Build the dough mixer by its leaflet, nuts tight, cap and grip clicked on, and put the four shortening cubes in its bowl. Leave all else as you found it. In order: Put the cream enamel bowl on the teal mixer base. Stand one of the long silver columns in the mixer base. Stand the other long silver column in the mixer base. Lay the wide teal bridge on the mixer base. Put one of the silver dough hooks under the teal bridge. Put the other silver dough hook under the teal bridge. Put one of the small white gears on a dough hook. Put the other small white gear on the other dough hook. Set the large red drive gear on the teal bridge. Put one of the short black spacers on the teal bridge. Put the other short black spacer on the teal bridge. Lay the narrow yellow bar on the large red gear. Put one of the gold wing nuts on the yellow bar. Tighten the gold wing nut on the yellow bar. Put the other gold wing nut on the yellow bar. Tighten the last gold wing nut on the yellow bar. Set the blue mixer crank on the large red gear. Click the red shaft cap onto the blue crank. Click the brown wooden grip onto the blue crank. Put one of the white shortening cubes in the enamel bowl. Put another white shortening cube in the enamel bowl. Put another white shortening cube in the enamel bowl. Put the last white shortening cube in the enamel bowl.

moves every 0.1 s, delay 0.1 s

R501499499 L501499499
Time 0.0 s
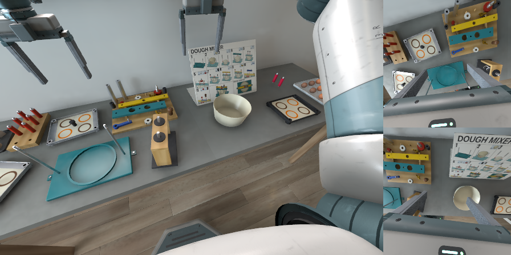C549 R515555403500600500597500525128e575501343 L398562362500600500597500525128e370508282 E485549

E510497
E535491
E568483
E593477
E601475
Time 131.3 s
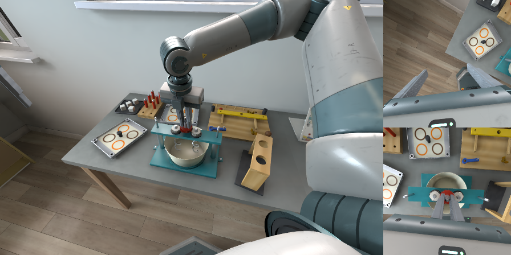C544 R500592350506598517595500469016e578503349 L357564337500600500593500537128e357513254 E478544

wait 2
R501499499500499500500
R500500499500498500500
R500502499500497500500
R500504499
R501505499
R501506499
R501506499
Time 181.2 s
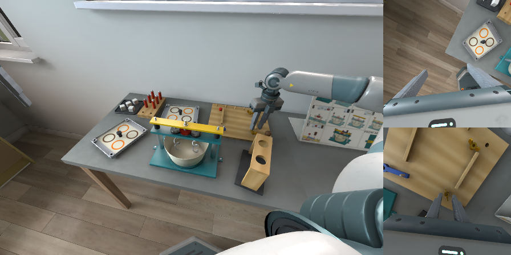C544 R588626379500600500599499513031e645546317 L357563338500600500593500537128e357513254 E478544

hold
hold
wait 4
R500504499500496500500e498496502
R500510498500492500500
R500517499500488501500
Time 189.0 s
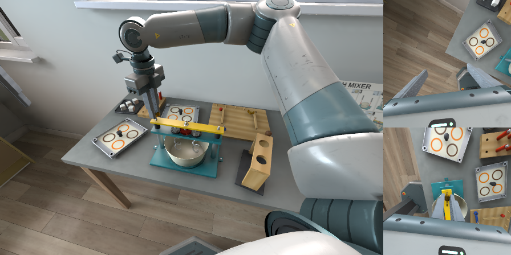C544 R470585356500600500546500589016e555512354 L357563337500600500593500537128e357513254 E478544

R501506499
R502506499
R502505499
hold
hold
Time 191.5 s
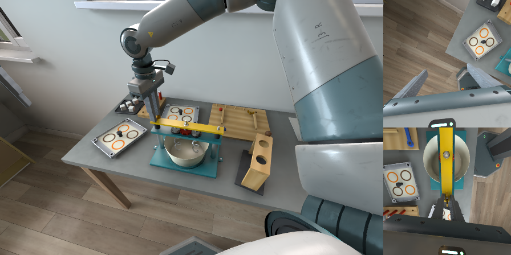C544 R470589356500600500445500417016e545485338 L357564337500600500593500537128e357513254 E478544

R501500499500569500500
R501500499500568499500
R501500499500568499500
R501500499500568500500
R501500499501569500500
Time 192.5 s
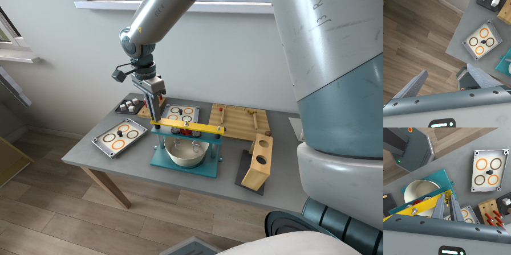C544 R470589356500600500445500584016e533473324 L357564337500600500593500537128e357513254 E478544

R501500499500525500500
hold
hold
hold
hold
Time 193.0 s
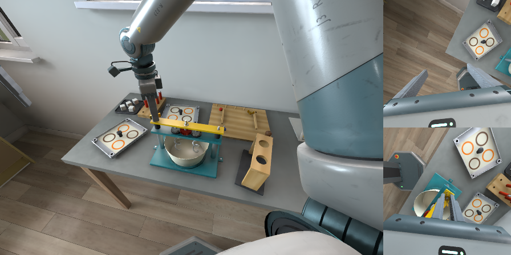C544 R470589356500600500474500597016e532473323 L357564337500600500593500537128e357513254 E478544

R501499499500500500500
hold
hold
hold
R501499499500500500500
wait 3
R501499499500500500535
hold
hold
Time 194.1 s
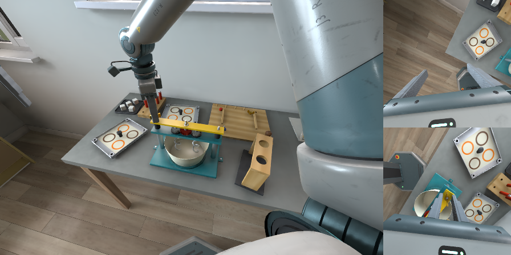C544 R470589356501600500475500597051e532473323 L357564337500600500593500537128e357513254 E478544

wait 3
R502499500
R502499500500495501500e506506508
R502500499500476501500e523520528
R502500499500454501500e540539549
R502500500500439500500e544552557
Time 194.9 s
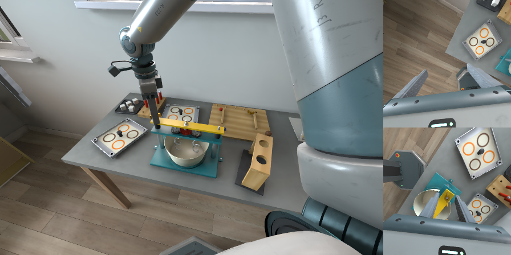C544 R470588356500600500461500592051e539477330 L357563338500600500593500537128e358513254 E478544

R502499502501433501500
R502499502501431501500
R501498500501430500500
R501499498500430500500
R501499499500430500500
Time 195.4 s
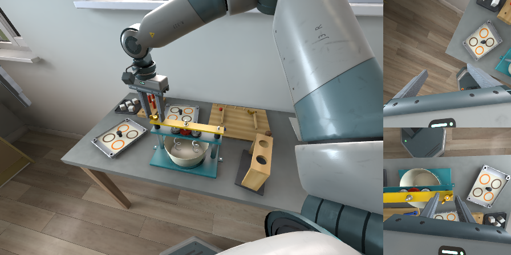C544 R470588356500600500402500520051e550493344 L357563337500600500593500537128e357513253 E478544

R502500500500430500500
R502500500500429500500e505524514
R501499499500429500500
R501499499500429500500
R501499499500430500500
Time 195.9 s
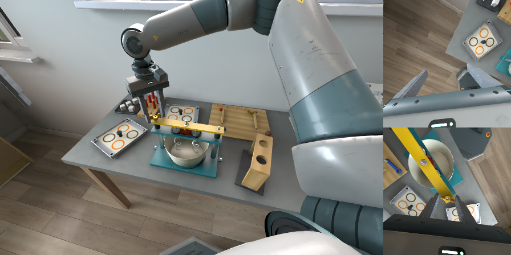C544 R470589356500600500432500427051e553503350 L357564337500600500593500537128e357513253 E478544

R501500500500430500500e502521510
R501500500500430500500
R501500499500429500500
R502499499500429500500
R502499499500429500500e500518507
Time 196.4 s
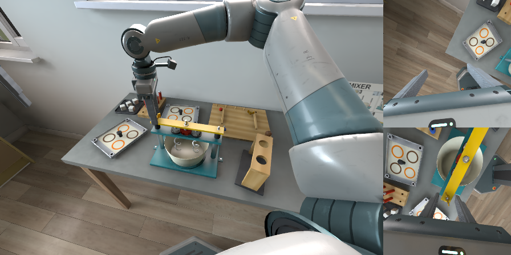C544 R470589356500600500527500404051e555511354 L357564337500600500593500537128e357513253 E478544

R502499499500429500500
R501499499500429500500
R501499499500429500500e499518506
R501499500500430500500
R501499500500430500500
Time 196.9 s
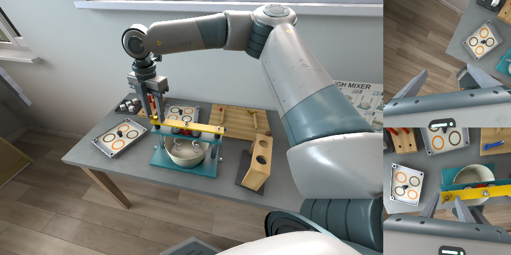C544 R470589356500600500596500473051e555518356 L357564337500600500593500537128e357513253 E478544

R502500500500429500500e498514504
R502500499500429500500
R502499499501429500500
R501499499501429500500
R501499499501433500500e497512503
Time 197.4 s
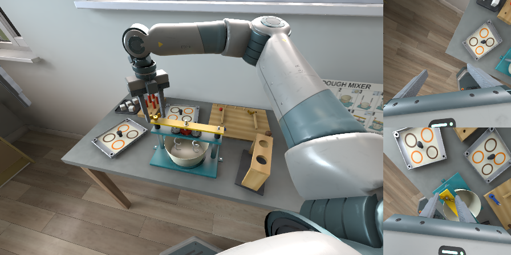C544 R470588356500600500574500568051e555523358 L357563337500600500593500537128e357513253 E478544

R501500499500452500500
R501499499500474500500
hold
hold
hold
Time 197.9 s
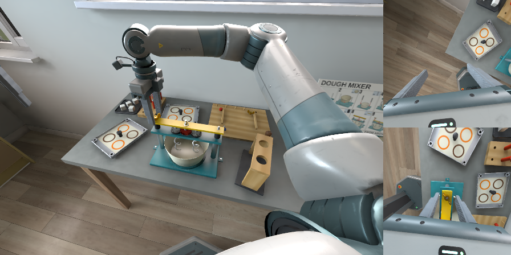C544 R470589356500600500530500596051e555525358 L357563337500600500593500537128e357513253 E478544

R501499500500500500460
R501499500500500500460
R501499499500500500460
R502500500500500500489
hold
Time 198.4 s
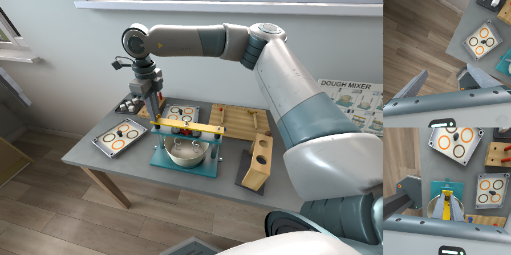C544 R470589356500600500529500596015e555525358 L357564337500600500593500537128e357513254 E478544

hold
R502500500500523500500
R502500500500546500500
R502500500500563500500e499489497
R502500500500569500500
R502500500500571500500
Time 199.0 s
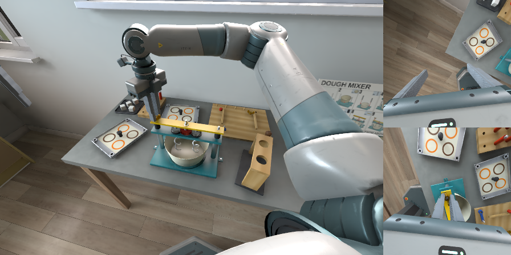C544 R470588356500600500571500570015e555522358 L357564337500600500593500537128e357513254 E478544

R502500500500571500500
R502500499500571500500e498487496
R502500499500571500500
R502500499500572500500
R502500500500572500500e497486495
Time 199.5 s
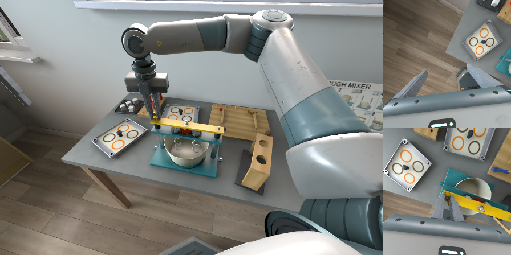C544 R470588356500600500597500477015e555516356 L357563337500600500593500537128e357513254 E478544

R502500500500571500500
R502500500500571500500
R502500500500571500500e497484494
R502500500500571500500
R502500500500571500500
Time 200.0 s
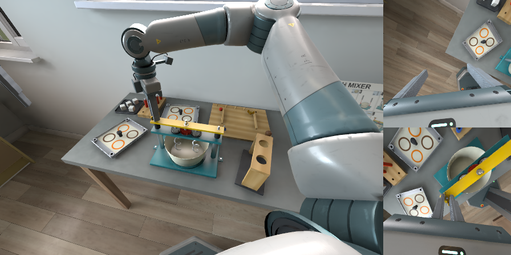C544 R470589356500600500530500405015e554510353 L357563337500600500593500537128e357513254 E478544

R502500500500571500500
R502500500500571500500e494482491
R502500500500571500500
R502500500500571500500
R502500500500571500500
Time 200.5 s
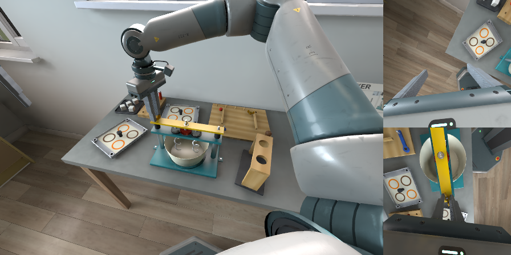C544 R470589356500600500434500425015e553502350 L357563337500600500593500537128e357513254 E478544

R502500500500571500500e491479488
R502500500500570500500
R502500500501571500500
R502500500501571500500
R502500500500571500500
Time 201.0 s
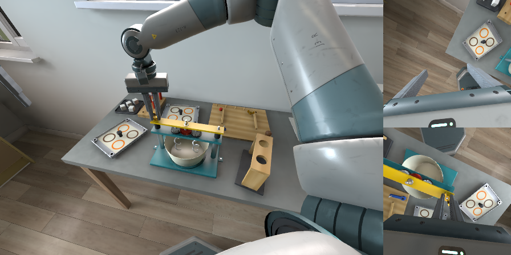C544 R470589356500600500401500516015e550492344 L357563337500600500593500537128e357513254 E478544

R502500500500571500500
R502500500500570500500e482476480
R502500500500567500500
R502500500500548500500
hold
